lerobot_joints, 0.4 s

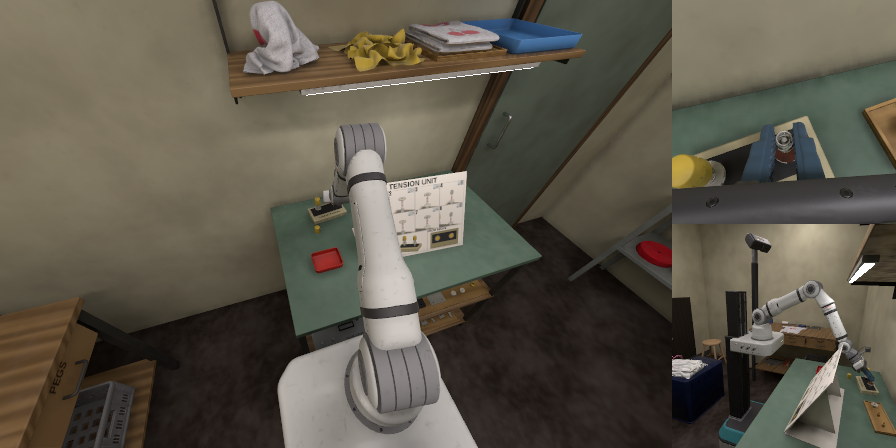R joints 9 56 94 0 -16 -1, 781 -118 81, 71 -12 -70, -16 -99 0, 16. Torso joints 579. Base. Head -18 48. Camera 0 126 809, 64 -21 -74, -31 -95 0
{"j1.pos": 9.2, "j2.pos": 56.2, "j3.pos": 94.1, "j4.pos": 0.5, "j5.pos": -16.2, "j6.pos": -0.5, "grip.pos": 14, "t1.pos": 578.9, "forward.pos": 0.0, "left.pos": 0.0, "turn_left.pos": 0.0, "pan.pos": -17.9, "tilt.pos": 47.9}

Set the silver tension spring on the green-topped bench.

{"j1.pos": 8.5, "j2.pos": 52.1, "j3.pos": 100.4, "j4.pos": 0.5, "j5.pos": -18.3, "j6.pos": -0.5, "grip.pos": 0, "t1.pos": 578.9, "forward.pos": 0.1, "left.pos": 0.0, "turn_left.pos": 0.0, "pan.pos": -17.8, "tilt.pos": 47.9}
